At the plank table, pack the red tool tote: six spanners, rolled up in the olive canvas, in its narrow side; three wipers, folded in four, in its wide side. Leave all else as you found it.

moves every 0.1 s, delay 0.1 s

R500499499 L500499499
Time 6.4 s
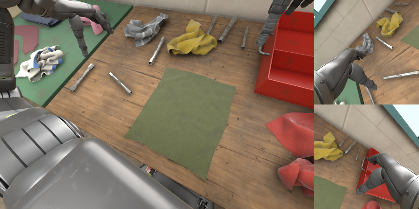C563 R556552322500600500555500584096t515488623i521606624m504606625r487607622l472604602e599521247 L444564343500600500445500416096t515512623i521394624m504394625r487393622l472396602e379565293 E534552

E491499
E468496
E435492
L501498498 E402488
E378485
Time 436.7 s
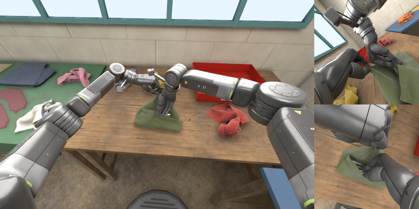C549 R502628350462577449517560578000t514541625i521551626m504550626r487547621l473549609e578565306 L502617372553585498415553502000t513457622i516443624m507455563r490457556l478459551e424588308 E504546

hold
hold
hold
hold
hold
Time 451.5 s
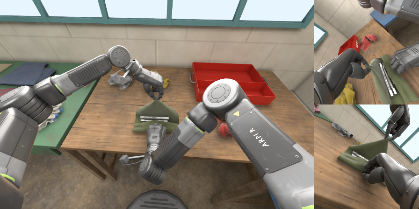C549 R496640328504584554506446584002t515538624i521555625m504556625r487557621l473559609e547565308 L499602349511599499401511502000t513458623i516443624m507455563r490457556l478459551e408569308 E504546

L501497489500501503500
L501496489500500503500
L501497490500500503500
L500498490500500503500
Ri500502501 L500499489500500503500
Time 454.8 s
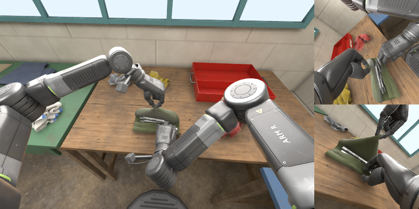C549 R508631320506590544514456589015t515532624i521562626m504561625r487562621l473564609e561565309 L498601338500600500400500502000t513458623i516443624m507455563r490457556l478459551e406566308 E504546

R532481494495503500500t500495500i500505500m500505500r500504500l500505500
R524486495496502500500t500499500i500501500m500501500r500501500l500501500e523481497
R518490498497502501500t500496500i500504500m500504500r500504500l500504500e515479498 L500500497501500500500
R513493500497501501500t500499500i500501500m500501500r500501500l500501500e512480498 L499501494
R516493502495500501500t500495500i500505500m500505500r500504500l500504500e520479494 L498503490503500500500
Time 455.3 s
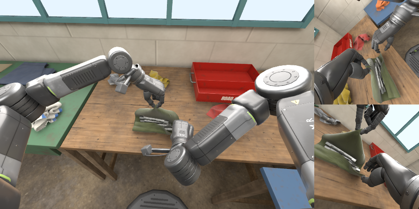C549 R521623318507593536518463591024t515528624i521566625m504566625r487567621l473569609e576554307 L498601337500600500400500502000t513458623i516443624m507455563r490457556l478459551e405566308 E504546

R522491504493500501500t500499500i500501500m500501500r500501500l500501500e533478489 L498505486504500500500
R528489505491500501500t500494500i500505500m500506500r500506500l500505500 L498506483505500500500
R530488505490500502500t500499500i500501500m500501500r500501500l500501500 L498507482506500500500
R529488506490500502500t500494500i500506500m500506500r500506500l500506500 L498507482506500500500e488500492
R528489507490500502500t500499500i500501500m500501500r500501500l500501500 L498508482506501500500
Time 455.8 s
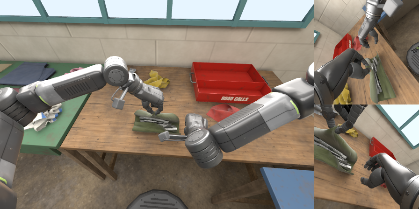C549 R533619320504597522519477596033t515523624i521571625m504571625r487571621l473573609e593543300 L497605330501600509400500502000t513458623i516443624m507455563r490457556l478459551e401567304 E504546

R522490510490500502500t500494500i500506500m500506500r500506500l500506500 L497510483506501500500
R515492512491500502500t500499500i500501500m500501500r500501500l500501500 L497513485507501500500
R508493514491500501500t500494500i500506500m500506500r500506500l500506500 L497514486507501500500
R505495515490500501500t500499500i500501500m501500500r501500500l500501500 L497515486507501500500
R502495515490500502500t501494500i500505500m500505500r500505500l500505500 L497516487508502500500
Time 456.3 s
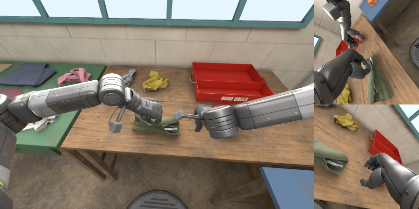C549 R542616326501600504519495598045t514517624i521577626m504577625r487578622l473580609e607535289 L495612323501598521400500504000t513458623i516443624m507455563r490457556l478459551e396569301 E504546

R500495515491500502500t501499500i500501500m500501500r500501500l500502500 L497516487508502500500
R495496514491500502500t500494500i500505500m500506500r500506500l500505500 L498517488508502499500
R489497513491500502500t500499500i500501500m500501500r500501500l500502500 L498518490508501499500
R482497512492500502500t500494500i500505500m500505500r500505500l500505500 L498520491508501500500
R478499510492500501500t500499500i500501500m500501500r500501500l500502500 L499520492509502500500
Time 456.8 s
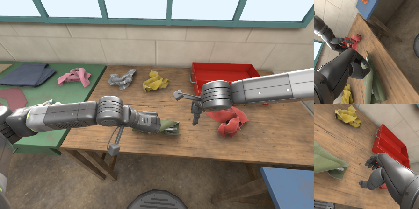C549 R539614333497599487519513597054t515513624i521581626m504581625r487582622l473585609e606532289 L494621318503594535400500507000t513458623i516443624m507455563r490457556l478459551e392575296 E504546

R475500508492500501500t500494500i500506500m500506500r500506500l500504499 L499519494509502499500
R472501507493500502500t500498500i500501500m500501500r500501500 L499520494508502499500
R468503506495500502500t500494500i500506500m500505500r500505500l500504499e471502517 L499519496508502499500
R465506503496500501500t500498500i500501500m500501500r500501500l499500500 L500518497508501499500
R463507501497500500500t500494500i500506500m500506500r500506500l500503499 L500517499508501500500
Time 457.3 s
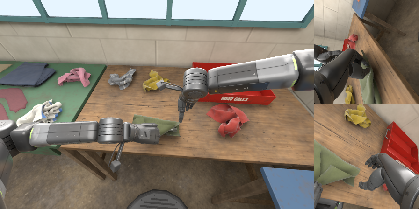C549 R525615337495597475519526595066t515507624i521587626m504587625r487587622l473591608e594533298 L494631316505587548401501510000t513458623i516443624m507455563r490457556l478459551e391583291 E504546

R462507500498500500500t500497500i500502500m500501500r500501500l500501500 L500516500507501500500
R469507499t500494500i500506500m500506500r500506500l500505498 L501512500506501500500
R479505499499500501500t500493500i500507500m500508500r500508500l500506498 L501508500504500499500
R490502499m500507500 L501504499
R497500499 L500501499501500500500
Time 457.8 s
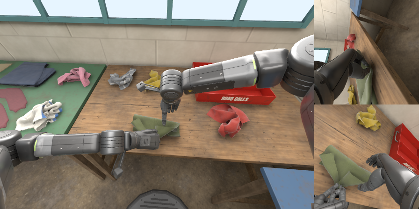C549 R509619337494596471518529594082t515498624i521596626m504595626r487596622l473594607e579536305 L494638317507582556401501511000t513458623i516443624m507455563r490457556l478459551e391589286 E504546

L501499499
hold
hold
hold
hold
R501499499498500500500t500501500i500499500m500499500r500499500l499501500
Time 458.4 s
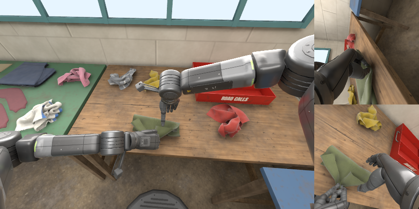C549 R509619337494596471518529594086t515496624i521597626m504597625r487598622l473596606e578536305 L494638317507582557401500511000t513458623i516443624m507455563r490457556l478459551e390590286 E504546

R501499499495499501500t500505501r500496500l499499501
R500499498491498502500t500502500m500498500r500498500
R501500498488498502500t500504500i500496500m500495500r500495500l500496502
R501500498486498502500
R501500499485497502500t500504500i500497500m500495500r500495500l500497501
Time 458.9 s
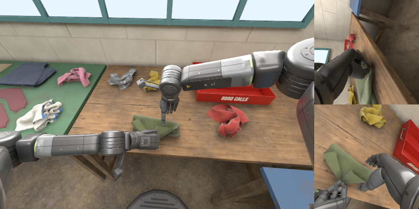C549 R509619337493591460516541590080t515500625i521595626m504594625r487595622l472594608e578539305 L494638317507582557401500511000t513458623i516443624m507455563r490457556l478459551e390590286 E504546

R500500498486497502500t500504500i500497500m500496500r500496500
R500501498486497502500t500504500i500496500m500495500r500495500l500496501
R500501497486497502500t500504500m500496500
R500502496487497502500t500504500i500496500m500496500r500497500l500497500
R500505494489497501500i500497500l500499500
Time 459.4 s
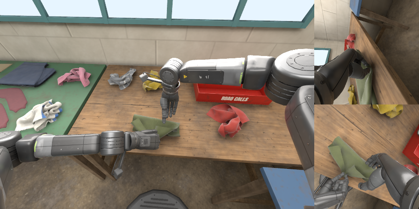C549 R509619335493578437510563577067t515506625i521589626m504587625r487587622l472589609e576545307 L494638317507582557401500511000t513458623i516443624m507455563r490457556l478459551e390590286 E504546

R499508491492497501500t500502500i500496500r500498500l500499500
R499509488494496501500t500504500i500499500m500498500r500499500
R500508486496495500500t501512499i500495499m500496499
R500506484498494500500t500501500i500499500m500499500
R501504482499494500500t500497500m500502500
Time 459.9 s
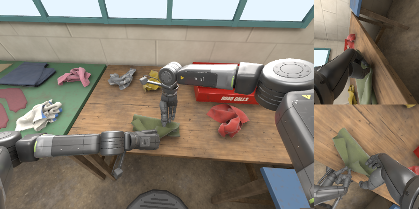C549 R508623330496567426504574567056t515513624i521584625m504583625r487585622l473587609e574551308 L494638317507582557401500511000t513458623i516443624m507455563r490457556l478459551e390590286 E504546

R503503483500494500500e504497499
R504503482500494500500
R505501483500493500500
R507500483500493500500
R508500483500494500500
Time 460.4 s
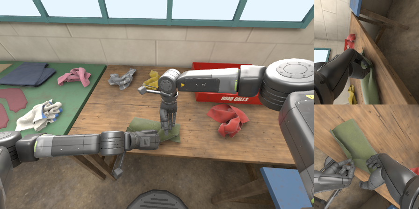C549 R509625322505567426496574567060t515510624i521584626m504585625r487585622l473587609e576550307 L494638317507582557401500511000t513458623i516443624m507455563r490457556l478459551e390590286 E504546

R508501482500495500500
R509501482500495500500
R510501482500496500500
R509501481500497501500
R509501481500497501500
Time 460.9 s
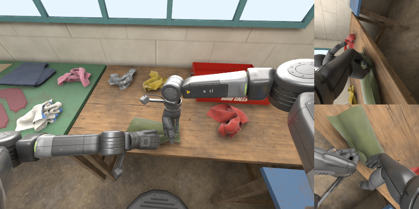C549 R514626313512567427490574566060t515510624i521584626m504585625r487585622l473587609e582549306 L494638317507582557401500511000t513458623i516443624m507455563r490457556l478459551e390590286 E504546

R509501481500498500500
R509501481t500499500i500501500l500501500
R510496483501501500500
R511489486503502501500t500498500i500502500m500502500r500502500
R511481489505504501500t500498500l500501500e516483491
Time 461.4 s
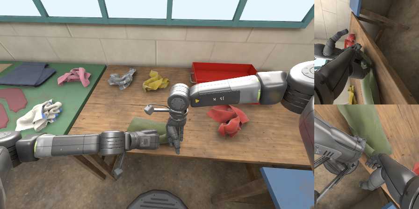C549 R518626303513568427488574566061t515509624i521585626m504585625r487585622l473588609e588549303 L494638317507582557401500511000t513458623i516443624m507455563r490457556l478459551e391590286 E504546

R510477491506504501500t500498500e516479490
R509479494506503501500l500501500
R506485496504503500500
R503492498
R501497499
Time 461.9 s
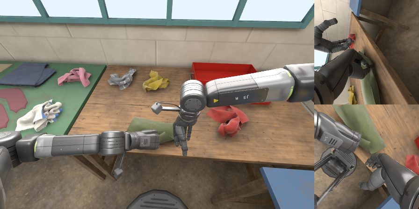C549 R523617300508574434491567574064t515507624i521586626m504587625r487587622l472589609e596540299 L494638317507582557401500511000t513458623i516443624m507455563r490457556l478459551e390590286 E504546

hold
hold
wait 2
R500498505503502501500t500498500i500502500m500501500r500501500l500501500
R499496513505504501500t500497500i500503500m500503500r500503500l500502499
R499493522509507500500t500497500i500503500m500503500r500504500l500502499
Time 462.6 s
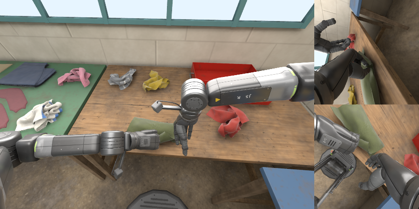C549 R523617302506576435493565576066t515506624i521587626m504587625r487587622l472590609e596540298 L494638317507582557401500511000t513458623i516443624m507455563r490457556l478459551e390590286 E504546

R497492529512509500500t500497500i500503500m500503500l500502499
R493495532512509500500t500496500i500503500m500503500r500503500l499505498
R490499532511509500500i500503500m500503500r500503500
R486503532511509500500t500496500i500504500m500504500r500504500l499507498
R484505531510508500500
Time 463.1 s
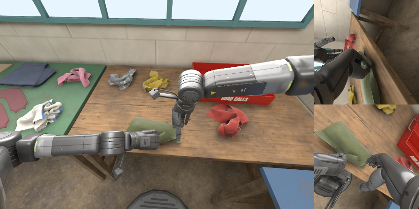C549 R519615318497587451506549587076t515501625i521592626m504592625r487593622l473590609e593538299 L494638317507582557401500511000t513458623i516443624m507455563r490457556l478459551e390590286 E504546

R484506530510508499500t500496500i500504500m500504500r500503500l499506498e477499510
R485506529509507499500m500503500r500503500l500504498
R487504523508506499500t500498500m500503500l500502499 L500499499
R492503515506504500500
R497501507503502500500
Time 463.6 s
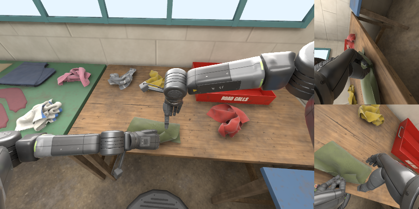C549 R511618333494593465517536592085t515497624i521597626m504597625r487597622l473596606e583538304 L494638317507582557401500511000t513458623i516443624m507455563r490457556l478459551e391590286 E504546

R500500501501501500500
hold
hold
hold
hold
R507498496502500500500 L501497499
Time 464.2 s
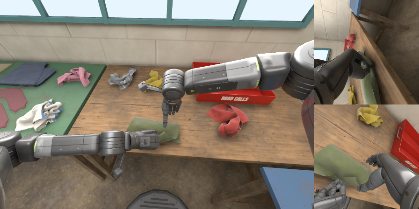C549 R511619334493594467519534592086t515497624i521597626m504598625r487597622l473596606e581538305 L494638317507582557401500511000t513458623i516443624m507455563r490457556l478459551e390590286 E504546

R516496493504500499500t500503501m500499500r500499500l500501500 L501495499
R528494489506500499500t501509501i500497500m500497500 L501492499499500500500e500492505
R537493484509500498500t501500500i500501500m500499500 L500490499498500501500
R541494481511500498500t500504500i500498500m500499500r500499500 L501486499497500501500
R539496479512500498500t500497499i500499500m500499500 L501483500495500501500
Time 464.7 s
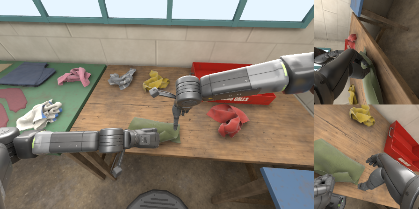C549 R523617330495597477519523595080t515501625i521596626m504596625r487597622l473597606e591535300 L494635317506583555401500511000t513458623i516443624m507455563r490457556l478459551e390587288 E504546

R535497478512500498500t500503500m500498500r500499500l500499501 L501479501493499500500
R530498477512500497500t500498499r500498500l499500500 L501477502492499501500
R524500478512500497500t500502500l500498501 L501476505491499501500
R517502480512500497500t500507500i500496500m500497500r500498500 L502475508490498501500
R508503482511500498500t500501500i500501500m500499500 L502475512489498501500
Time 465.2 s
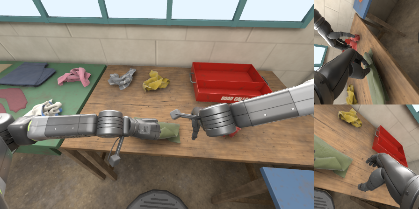C549 R539616320500600499520501598077t515502625i521594626m504594625r487594622l473595607e605535291 L494624318504590544400500510000t513458623i516443624m507455563r490457556l478459551e391579293 E504546

R501504484509500498500t500505500i500498500m500498500r500498500l500499500 L502475515489498501500
R496505485508500497500t500496500 L503476517489498501500
R493505486508500498500t500498500i500499500r500498500l500499501e480509516 L503477518488498500500
R489504490508500499500i500499500m500499500l500498501 L503479520488498500500
R486504492507500499500m500498500r500498500l500498501 L504482522489498500500
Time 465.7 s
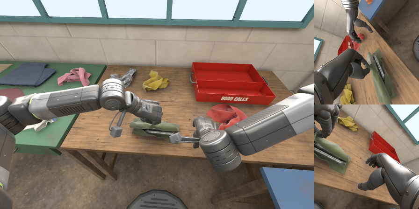C549 R538619313503599516520484597074t515503625i521592626m504592625r487592622l473594607e602540295 L496613326502597524400500506000t513458623i516443624m507455563r490457556l478459551e395570300 E504546

R484504492506500499500t500502500i499500500m500499500r500499500 L504485524489498501500
R482503493506500499500t500508500i500497500m500498500r500499500 L504486525489498500500
R480503495505500499500t500501500i500498500m500499500 L504488525491499499500
R479504497505500499500t500505500i500497500m500497500e463508515 L504491526493499498500
R478504498504500499500t500497500i500500499m501500500e460502513 L503495526495499496500
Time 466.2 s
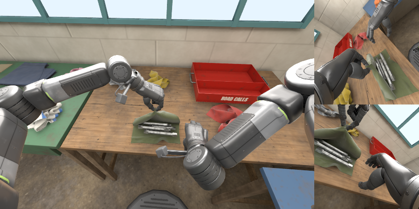C549 R529621310505596526519473594068t515507625i521590626m504589625r487591622l473592608e587547303 L498606339502600506400501503000t513458623i516443624m507455563r490457556l478459551e403567306 E504546

R478504500504500499500m500501500e462503510 L502499526497500494500
R478504500504500499500i500501500m500501500 L502502526498500493500
R480504500503500499500 L502503524499500494500
R485502500502500499500 L503501518499500495500e508503503
R490501500 L502500511499500496500
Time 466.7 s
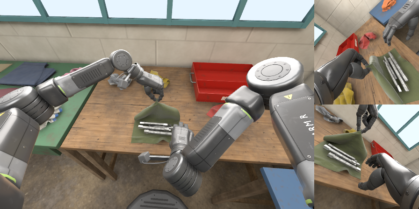C549 R518624311507594533519467592070t515505625i521590626m504589625r487590622l473592608e569550309 L500606352512599500401512502000t513458623i516443624m507455563r490457556l478459551e409570309 E504546

L502499505
hold
hold
hold
L500499499
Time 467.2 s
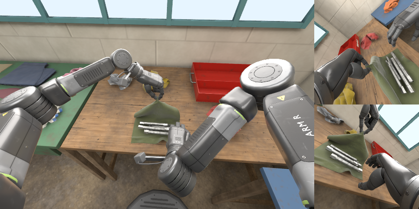C549 R516624311507594533519466592070t515505625i521590626m504589625r487590622l473592608e566552309 L500607354514599499401514502000t513458623i516443624m507455563r490457556l478459551e411570309 E504546

hold
R500499499501500500500
hold
hold
hold
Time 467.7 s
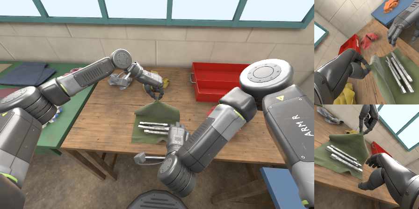C549 R516624311507594534519466592070t515505625i521590626m504589625r487590622l473592608e566552309 L500607354514599499401514502000t513458623i516443624m507455563r490457556l478459551e411570309 E504546

hold
hold
hold
hold
R497502502503500500500r500499500l500499500
R492506504506500499500t500506500i500497500m500498500r500497500l500498501
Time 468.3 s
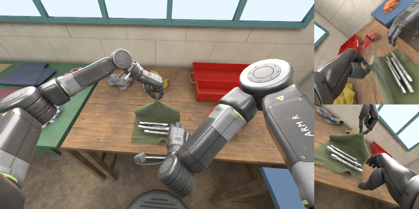C549 R516624311507594534519465592070t515505625i521590626m504589625r487590622l473592608e566552309 L500607354514599499401514502000t513458623i516443624m507455563r490457556l478459551e411570309 E504546

R486510507511501498500t500499500i500501500m500499500
R482512509513501497500t500505500i500497500m500498500r500497500l500497501e451504500
R482513509513501497500t500500499i500499500m500498500e443495497
R484512510512500498500t500502500m500499500r500498500e448497493
R491513508508500499500t500510500i500494500m500496500e473507495
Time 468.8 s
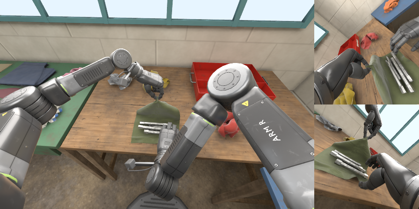C549 R508630316511585552518447583064t515509624i521587626m504587625r488587622l473588609e547554309 L500607354514599499401514502000t513458623i516443624m507455563r490457556l478459551e411570309 E504546

R498513507504500499500t500501500i500501500m500499500r500498500l499499500e495514499
R502511507t500506500i500498500m500498500r500499500e507514501
R503509508t500495500l499500500e509511501
R503505509e510505501
R502502509e510504501
